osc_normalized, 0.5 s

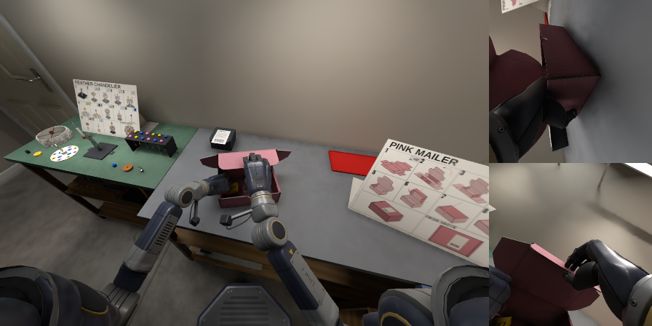R 483 -11 1012, 86 12 -50, 50 7 86, 7, tips 16 37 123, 22 58 124, 3 61 127, -12 56 122, -27 57 109. L 529 107 829, 69 10 -72, -14 99 0, 5, tips 14 -38 122, 20 -56 123, 4 -58 123, -12 -58 122, -28 -60 109. Base. Head 0 47. Camera 108 1 1423, 68 0 -73, 0 -100 0

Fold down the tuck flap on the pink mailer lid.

[-0.028, -0.010, -0.149, -0.007, 0.065, 0.001, 0.30, -0.009, -0.119, 0.014, -0.004, 0.147, 0.013, 0.004, 0.119, -0.009, -0.001, 0.107, 0.005, 0.001, 0.090, 0.000, 0.000, 0.000, 0.000, 0.000, 0.000, 0.000, 1.00, 0.000, 0.000, 0.000, 0.000, 0.000, 0.000, 0.000, 0.000, 0.000, 0.000, 0.000, 0.000, 0.000, 0.000, 0.000, 0.000, 0.000, 0.000, 0.000, 0.000]
